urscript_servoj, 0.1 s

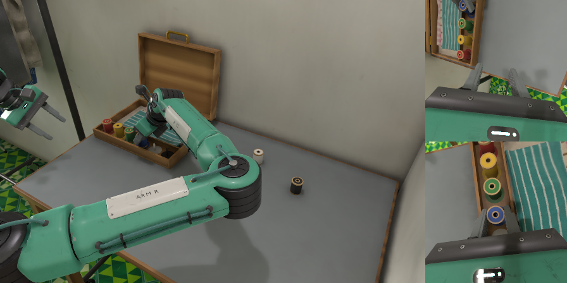R joints 98 55 -98 104 -65 58 -36, 602 -186 48, 12 57 -81, 98 -21 0, 30. L joints 117 30 -95 128 -93 67 -2, 455 -3 142, 40 -33 -86, -86 18 -47, 51. Torso joints 457. Base. Camera -118 -672 676, 75 26 -61, 33 -95 0
servoj([1.7188, 0.9620, -1.7064, 1.8117, -1.1408, 1.0057, -0.6304]) # right
rq_move(186) # right
servoj([2.0507, 0.5303, -1.6553, 2.2410, -1.6312, 1.1614, -0.0434]) # left
rq_move(137) # left
set_torso([0.457])
set_base([0.000, 0.000, 0.0000])

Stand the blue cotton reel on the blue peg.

servoj([1.7233, 0.9593, -1.7076, 1.8094, -1.1451, 1.0115, -0.6277]) # right
rq_move(163) # right
set_base([0.000, 0.000, 0.0006])
